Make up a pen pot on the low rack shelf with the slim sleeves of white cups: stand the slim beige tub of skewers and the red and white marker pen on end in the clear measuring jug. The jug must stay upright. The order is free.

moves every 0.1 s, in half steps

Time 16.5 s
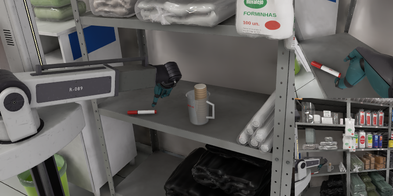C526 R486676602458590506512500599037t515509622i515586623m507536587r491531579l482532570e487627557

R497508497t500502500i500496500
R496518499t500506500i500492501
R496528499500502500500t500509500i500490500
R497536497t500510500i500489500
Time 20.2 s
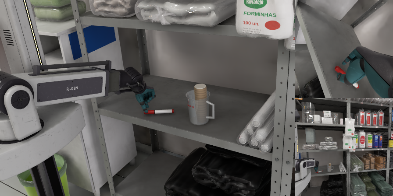C526 R475687602518598498510500599014t515525622i515571623m506537587r491532578l482533570e451629558

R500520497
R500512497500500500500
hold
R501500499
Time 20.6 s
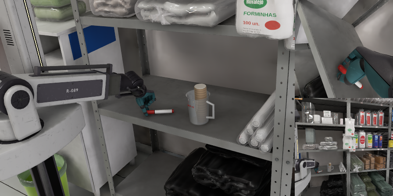C526 R475690602518598498510500600014t515525622i515571623m506537587r491532578l482533570e451632557

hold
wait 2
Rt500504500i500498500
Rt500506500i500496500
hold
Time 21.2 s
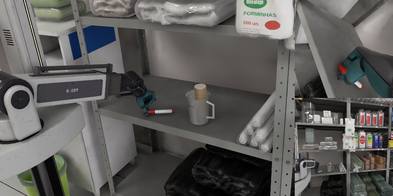C526 R476690602518598498510500600011t515527622i515569623m506537587r491532578l482533570e451632558

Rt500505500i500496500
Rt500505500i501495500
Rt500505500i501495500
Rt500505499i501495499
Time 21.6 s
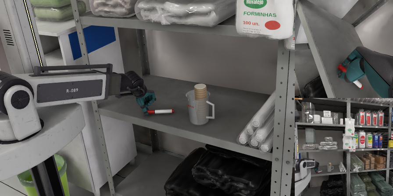C526 R476690602518598498510500600003t515532622i516564623m506537587r491532578l482533570e451632558

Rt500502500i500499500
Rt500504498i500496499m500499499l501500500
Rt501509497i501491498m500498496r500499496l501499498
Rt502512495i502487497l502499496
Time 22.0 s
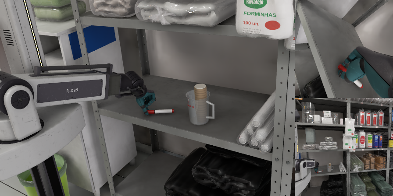C526 R476690602518598498510500600001t515534622i516563622m506536586r491531577l482532569e451632558

Rm500498496r500499496
Rt501509497i501490498m500498496r500499496l502500496
Rt500505499i500494499m500498496r500499496l501499496
Rt500503499i500495499m500499496r500499496l501499496
